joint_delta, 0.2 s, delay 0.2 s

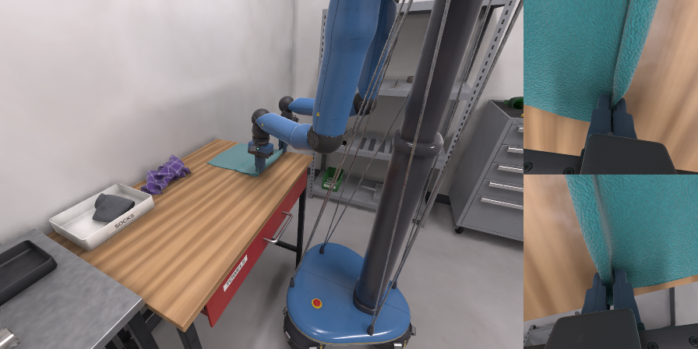R joints -7 -7 100 -1 -88 -82, 407 -177 869, 8 0 -100, 100 -2 8, 11. L joints -28 0 93 -2 -88 -63, 412 51 870, 8 0 -100, -100 1 -8, 6. Torso joints 815. Base. Camera -38 820 1361, 43 -75 -50, -88 -48 -4

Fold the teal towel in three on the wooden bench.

R474372614500504526495 L423390615499484576499 B500500500
